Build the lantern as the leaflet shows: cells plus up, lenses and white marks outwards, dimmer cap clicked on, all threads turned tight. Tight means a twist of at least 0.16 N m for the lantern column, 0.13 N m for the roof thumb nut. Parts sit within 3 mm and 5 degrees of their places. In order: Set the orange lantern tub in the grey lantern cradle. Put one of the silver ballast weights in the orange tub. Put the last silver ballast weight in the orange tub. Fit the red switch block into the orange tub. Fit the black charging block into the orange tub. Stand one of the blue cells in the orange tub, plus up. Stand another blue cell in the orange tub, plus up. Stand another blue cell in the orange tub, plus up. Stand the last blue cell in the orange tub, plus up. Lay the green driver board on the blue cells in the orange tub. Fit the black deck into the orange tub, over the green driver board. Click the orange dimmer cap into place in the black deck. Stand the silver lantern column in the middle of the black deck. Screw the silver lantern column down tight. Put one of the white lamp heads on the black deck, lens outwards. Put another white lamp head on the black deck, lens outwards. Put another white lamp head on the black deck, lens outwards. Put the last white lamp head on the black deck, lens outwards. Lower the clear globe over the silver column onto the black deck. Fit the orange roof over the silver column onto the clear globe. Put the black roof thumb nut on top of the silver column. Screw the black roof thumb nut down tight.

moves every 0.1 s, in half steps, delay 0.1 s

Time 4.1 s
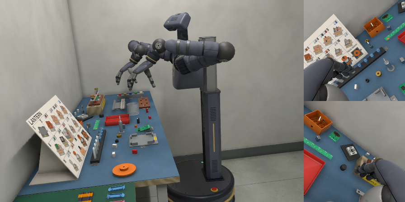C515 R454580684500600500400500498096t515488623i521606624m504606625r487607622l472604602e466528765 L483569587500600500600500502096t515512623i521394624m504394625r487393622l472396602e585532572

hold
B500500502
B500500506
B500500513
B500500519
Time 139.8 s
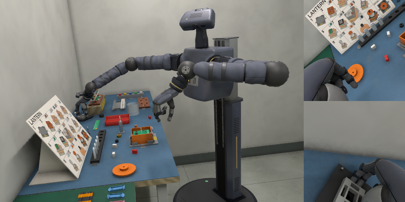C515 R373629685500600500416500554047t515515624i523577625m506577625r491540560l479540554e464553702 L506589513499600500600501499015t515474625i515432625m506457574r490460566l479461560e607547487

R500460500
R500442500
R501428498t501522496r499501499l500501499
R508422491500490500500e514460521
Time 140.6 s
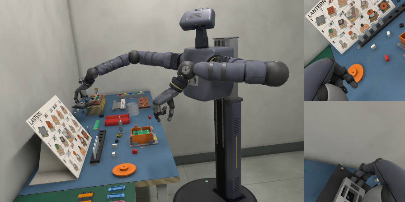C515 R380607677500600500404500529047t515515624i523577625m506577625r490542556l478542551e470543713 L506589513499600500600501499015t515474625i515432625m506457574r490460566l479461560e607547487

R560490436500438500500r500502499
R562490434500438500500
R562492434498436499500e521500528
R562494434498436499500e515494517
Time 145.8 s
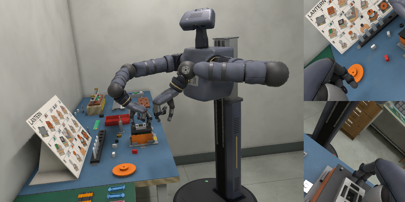C515 R478615571502600499600499509047t515515624i524576625m507577625r490543556l478542551e462557642 L506589513499600500600501499015t515474625i515432625m506457574r490460566l479461560e607547487

R500510500
R500510500
R500512500
hold
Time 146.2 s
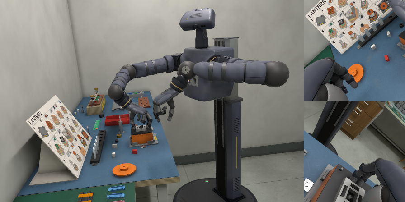C515 R478618571501600499600499509047t515515624i524576625m507577625r490543556l478542551e462558642 L506589513499600500600501499015t515474625i515432625m506457574r490460566l479461560e607547487

hold
Rt501521496i499489499
Rt500510499i500495500m500495499
Rt500499500i500500499m500501500
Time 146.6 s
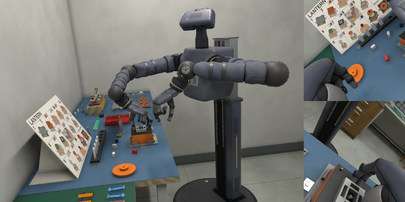C515 R478618571501600499600499509047t515514624i524577626m507577625r490543556l478542551e462558642 L506589513499600500600501499015t515474625i515432625m506457574r490460566l479461560e607547487

Rt500498500i500502500m500502500
R500498500t500497500i500503500m500503500
R500486500t500497500i500504500m500503500e499486504
R499472504t500493500i500508500m500508500r500498502l500499502e497478510
R495462516500510500500r500499504l500499503e490476528
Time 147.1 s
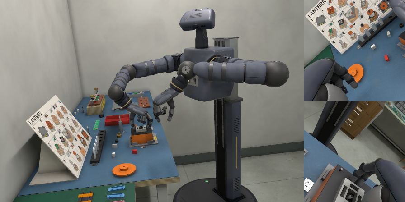C515 R478616571501600499600499509055t515511624i524581625m507581625r490543556l478542551e462556642 L506589513499600500600501499015t515474625i515432625m506457574r490460566l479461560e607547487

R491460534500520500500t500496500r500498507l501497504
R484474554500528500500l501499505
R480490569500532500500r500500504l500500503
R476500576500536500500r500500502l500500503e485494604
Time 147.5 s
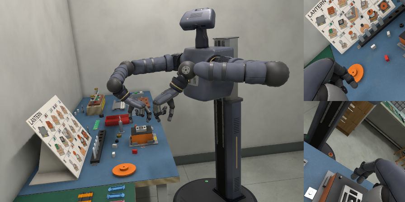C515 R475610580501600498600499492066t515506624i524587625m507587625r490541563l479539556e458553658 L506589513499600500600501499015t515474625i515432625m506457574r490460566l479461560e607547487

R476506576500536500500t500501500r500500502e492494605
R478510575501536498500e500498601
R478512575503536500500r500499501l500500501e508500597
R476514573503536500500r500499501e512502595
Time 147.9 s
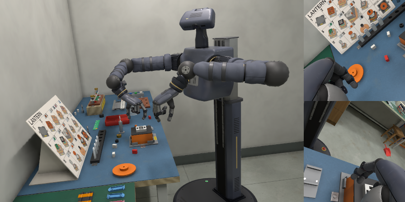C515 R470611596500600499594499466066t515506624i524587625m507587625r490541565l479539559e458552681 L506589513499600500600501499015t515474625i515432625m506457574r490460566l479461560e607547487

R477516572500534500500e518504592
R479518573500534500500e523502591
R479522573501536498500e529502585
R478524568501534498500
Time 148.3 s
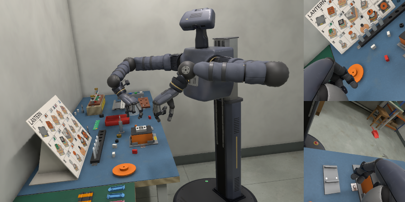C515 R466615612500600500582500442066t515506624i524587625m507587625r490540566l478539559e463553701 L506589513499600500600501499015t515474625i515432625m506457574r490460566l479461560e607547487

R482524557500528500500
R491514534500518500500
hold
R498500499502500501500
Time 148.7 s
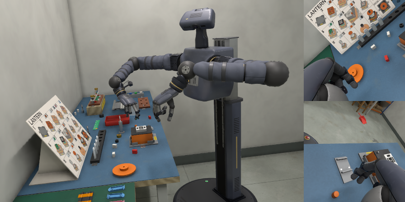C515 R463619622500600500570499428066t515506624i524587625m507587625r490540566l478539559e468554710 L506589513499600500600501499015t515474625i515432625m506457574r490460566l479461560e607547487

hold
hold
R502502501t500504500i500496500m500496500
R504504501t500512500i500488500m500488500
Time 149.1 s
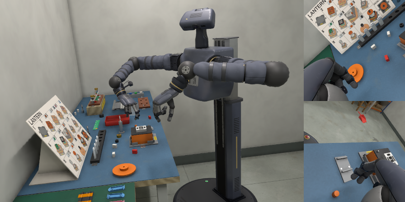C515 R463619622500600500570500429065t515506624i524587625m507587625r490540566l478539559e467554709 L506589513499600500600501499015t515474625i515432625m506457574r490460566l479461560e607547487

R504508501t500512500i500488500m500488500
R504510501t500511500i500488500m500488500
R509522502t500510500i500495500m500495500
R514536501t500508500i500495500m500495500
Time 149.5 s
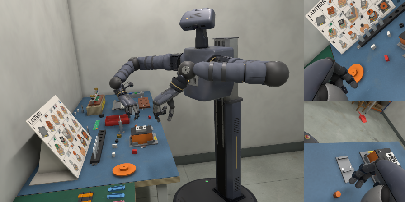C515 R464621622500600500570500429038t515520624i524572626m507572625r490540566l478539559e467555710 L506589513499600500600501499015t515474625i515432625m506457574r490460566l479461560e607547487

R514542501t500503500i500496500m500496500
R509540502i500498500m500499500
R502534501t501508498i499495499m499495499r500500499l501500499
R500526500t501504499i500498499m500498499r499500500l501500500
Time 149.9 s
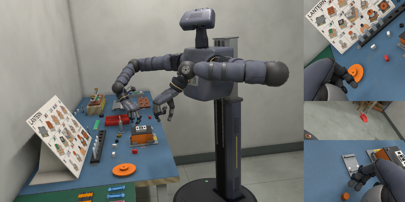C515 R466629623500600500570500429029t515525624i524568625m507569625r490540566l478539559e467559709 L506589513499600500600501499015t515474625i515432625m506457574r490460566l479461560e607547487

R500514500t501510498i499495499m500495499r500500498l500500499e498502496
Rt500497501i500501501m500501501r500500501l500500501e498494499
hold
Rt499494501
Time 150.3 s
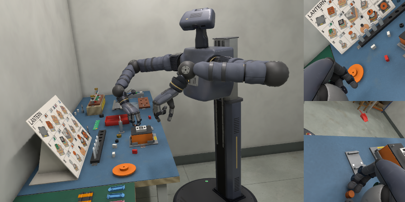C515 R466632623500600500570500429020t516530624i523566625m506566625r490540565l479539559e467559709 L506589513499600500600501499015t515474625i515432625m506457574r490460566l479461560e607547487

R503500500t500503500i501496500m500496500
R503502500i500494500m500495500
R501504498i500494500m500494500
Rt500503501i500495500m500495500
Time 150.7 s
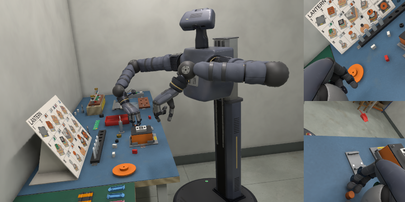C515 R466632623500600500570500429016t516531624i524562626m506563626r490540566l479539560e467559708 L506589513499600500600501499015t515474625i515432625m506457574r490460566l479461560e607547487

Rt499503501m500496500
Rt499504500
Rt500505499i500497499m500497499r500500499l500500499
Rt500502500i500499500m500500499r499500500l501500500
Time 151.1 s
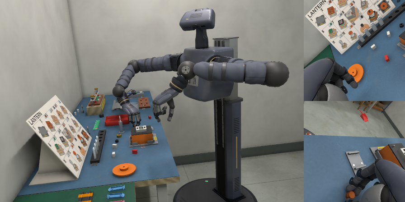C515 R466633622500600500570500429009t515534625i524558626m506558626r490540566l479539560e467559708 L506589513499600500600501499015t515474625i515432625m506457574r490460566l479461560e607547487

Rt500501500r499500500l501500500
Rr500500501
R500498500t500502499
R500486500i499500499
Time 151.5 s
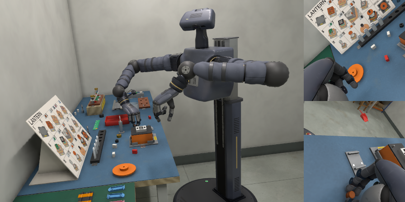C515 R466633622500600500570500429009t515535625i524558626m506559625r490540566l479539559e467559708 L506589513499600500600501499015t515474625i515432625m506457574r490460566l479461560e607547487

R500472500m500500501
R502454501
R503442497500502500500i500499499m500499500
R512434476500510500500t501501500
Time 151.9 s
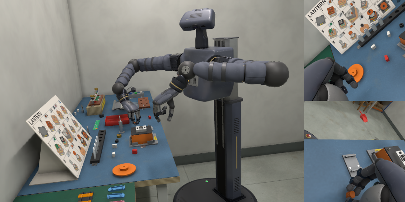C515 R466625622500600500570500429009t515535624i523559625m506559626r490540566l479539560e468556710 L506589513499600500600501499015t515474625i515432625m506457574r490460566l479461560e607547487

R525434453500518500500i500498500e491468482 Le500500500
R536448431500522500500i500498500e482468465
R543462419500524500500t500502499e476472447
R547474411500526500500e474474437
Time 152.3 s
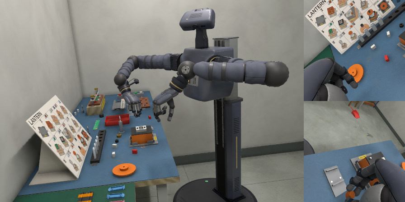C515 R472613611500600500560501420008t515535625i524558625m506558625r490540566l479539560e464549703 L506589513499600500600501499015t515474625i515432625m506457574r490460566l479461560e607546487

R548480410498528499500e476472431
R548488413498526499500e479470421
R544492417500524500500i500498500
R536502434500520500500
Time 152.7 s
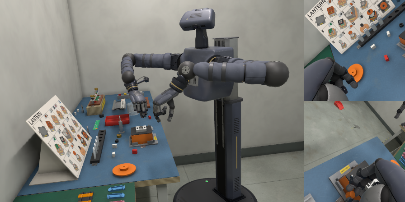C515 R482609592500600501543501410008t515535624i524558625m506558625r490540566l479539560e459543686 L506589513499600500600501499015t515474625i515432625m506457574r490460566l479461560e607547487

R526512452498516499500t500502500
R513518475497510500500
R505520491i499498499
R501514498500502500500
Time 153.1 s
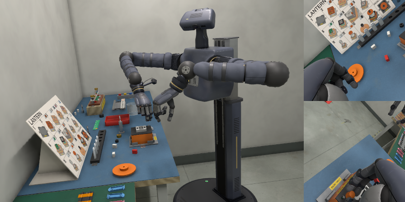C515 R487612582500600500534500406008t515535624i524558626m506558625r490540566l479539560e458542679 L506589513499600500600501499015t515474625i515432625m506457574r490460566l479461560e607547487

Rt501503500
hold
hold
hold
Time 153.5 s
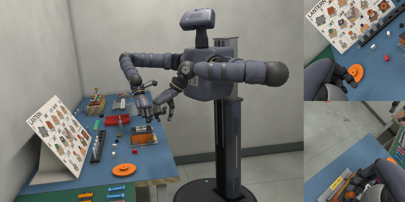C515 R487613582500600501534500406008t515535625i524558625m506558625r490540566l479539560e458542678 L506589513499600500600501499015t515474625i515432625m506457574r490460566l479461560e607547487

Rt501503499
R500502500
R500506500499500502500
R500510500
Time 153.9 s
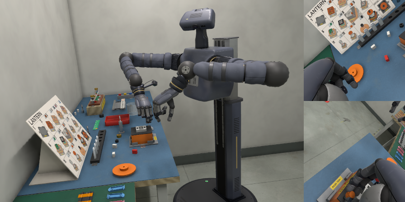C515 R487613582500600500534500406008t515536625i524558625m506558625r490540566l479539560e458543678 L506589513499600500600501499015t515474625i515432625m506457574r490460566l479461560e607547487

R500508500499500502500
R500506500
R500504500
R500504500t500502498
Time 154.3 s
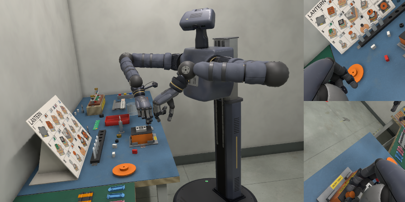C515 R487615582499600500534500406008t515536625i524558625m506558625r490540566l479539560e458543678 L506589513499600500600501499015t515474625i515432625m506457574r490460566l479461560e607547487

R500506500e501496493
R500508500
R500508500t500500499i500499500
R502510501t501503499i500498499m500498499r500500499
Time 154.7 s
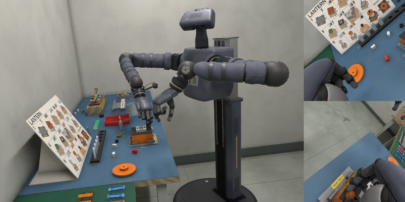C515 R487616582499600500534500406008t515535623i524558625m506558625r490540566l479539560e458543677 L506589513499600500600501499015t515474625i515432625m506457574r490460566l479461560e607547487

R499508502t501506499i499497499m500497499r500500497l500500498
Rl500500497
R500500500r500500497
Rt500504499i500497499m500499499r500500497l501500497
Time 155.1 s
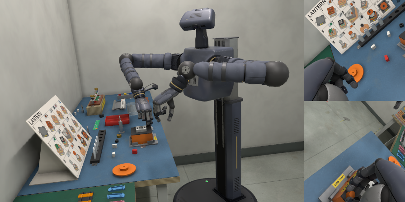C515 R487617582499600500534500406006t515536624i523558625m506557625r490540564l479539558e458544677 L506589513499600500600501499015t515474625i515432625m506457574r490460566l479461560e607547487

Rr500500497
Rt501509497i499494498m500496498r500500497l500501498
Rt501513496i499493498m500495498r500501497l500501498
R500502500l500501498
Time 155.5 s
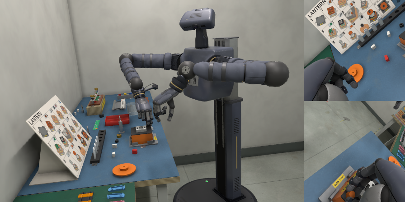C515 R487617582499600500534500406005t515537623i524557625m506557624r490540560l479540554e458544677 L506589513499600500600501499015t515474625i515432625m506457574r490460566l479461560e607547487

R500506500m499495498r500501498l500501498
R500508500i498492497r500501498l500501498
R500510500t502514495m500494498
R500512500t502516494i498491496m500494497r499501499l500501499
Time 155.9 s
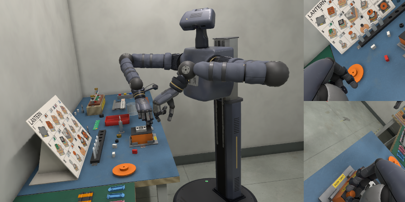C515 R487618582499600499534500406004t515537623i524557625m506556624r490541557l478541552e458544677 L506589513499600500600501499015t515474625i515432625m506457574r490460566l479461560e607547487

R500512500t503518493i498490496m500493497r499501499
R499514502
R499514502t503519493r500501499
hold
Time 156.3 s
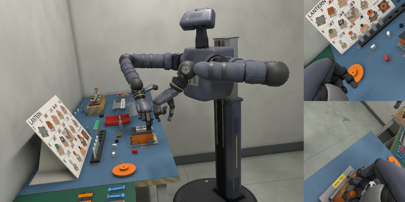C515 R487618582499600499534499406004t515537624i524556625m506555624r490542556l478542551e458545677 L506589513499600500600501499015t515474625i515432625m506457574r490460566l479461560e607547487

R499516502
hold
hold
R499514502t502510497i499496499m500497499
R499510502t500499500i500500501m500499500
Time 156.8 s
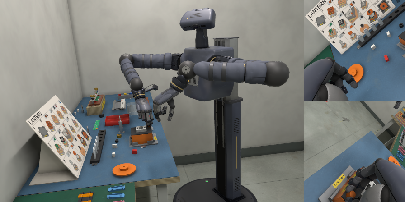C515 R487618582499600499534499406004t515536624i524556624m506555624r490543556l478542551e458545677 L506589513499600500600501499015t515474625i515432625m506457574r490460566l479461560e607547487

R499500502t500499500i500502500m500502500
R499486502t500498500i500503500m500503500
R497462503502498501500t500497500i500504500m500504500
R489444507500496500500t500492500i500508500m500509500r500499502l500499501
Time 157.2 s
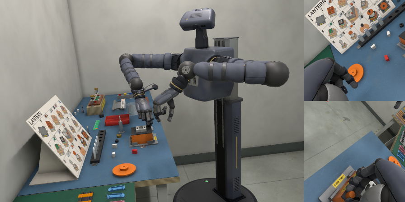C515 R486616582499600500534500406009t515534624i524559625m506558624r490543556l478542551e458543678 L506589513499600500600501499015t515474625i515432625m506457574r490460566l479461560e607547487

R462446521500492500500t500490500i500511500m500512501r500497503l501498505
R435458535500488500500r500498506l500499503
R419472542501486498500r500499504l501498503
R415482547501486498500l501498503e509514543
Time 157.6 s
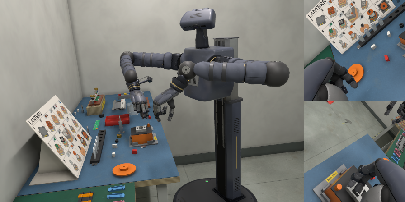C515 R477606588499600500540500408030t514524624i524569625m506569625r490540561l478540555e459544688 L506589513499600500600501499015t515474625i515432625m506457574r490460566l479461560e607547487

R415486547501486498500m500501500r500500502e508512538
R414488546500486500500r500500502l500500502e506518528
R414494546500486500500t501499500r500500502l500500502e503520518
R415500547501486498500r500500502e501514506
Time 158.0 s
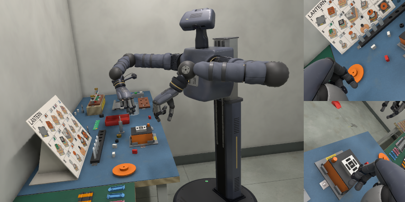C515 R458603598500600499549500413032t514523624i524570625m506571625r490540564l479539558e461547695 L506589513499600500600501499015t515474625i515432625m506457574r490460566l479461560e607547487

R426502540500486500500r500500502e500510503
R442502530500490500500l500501501e498508496
R468502517
R491502505502498501500
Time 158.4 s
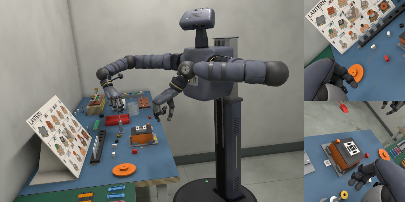C515 R445603605501600499556499417033t515523624i524570625m506571625r490540565l479539559e461549695 L506589513499600500600501499015t515474625i515432625m506457574r490460566l479461560e607547487

hold
hold
hold
R511528499
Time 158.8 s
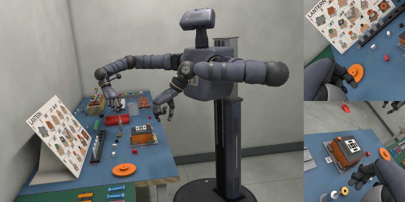C515 R443603606500600500557500418033t515523624i524570625m506571625r490540566l478539560e461549694 L506589513499600500600501499015t515474625i515432625m506457574r490460566l479461560e607547487

R521558499
R518566500
R510560500
R504548501e500516497
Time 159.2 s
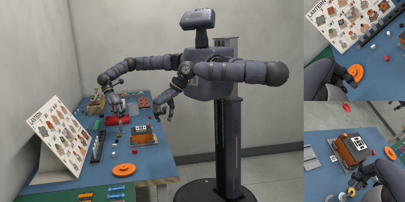C515 R447614606500600500557500418033t515523624i524570625m506571625r490540566l478539560e461555695 L506589513499600500600501499015t515474625i515432625m506457574r490460566l479461560e607547487

R502534501e500508497
R500516500
hold
hold
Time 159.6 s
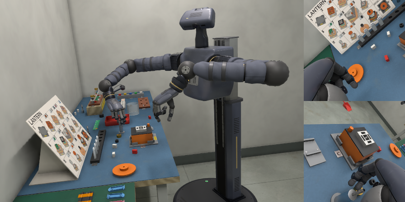C515 R447620606500600500557500418033t515523624i524570625m506571625r490540566l478539560e461556694 L506589513499600500600501499015t515474625i515432625m506457574r490460566l479461560e607546487

Rt500503500i499497500m500496500
R500500500t500511500i499490500m500489500
Ri500490500m500489500
Rt500510500i500490500
Rt500498500i500498500m500495500
